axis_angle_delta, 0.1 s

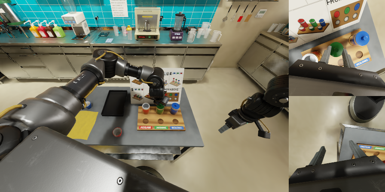R 485 -310 192, 0 0 -100, -63 77 0, 76. L 573 67 136, 38 -11 -92, -26 -96 1, 36. Base. Head 20 49. Camera 124 26 704, 62 23 -75, 34 -94 0

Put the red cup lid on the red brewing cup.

right position: 0.0 0.0 0.0
left position: -0.4 2.1 1.4; rotation: 0.07 -0.13 0.99 1.8
base: 0.0 0.0 0.0
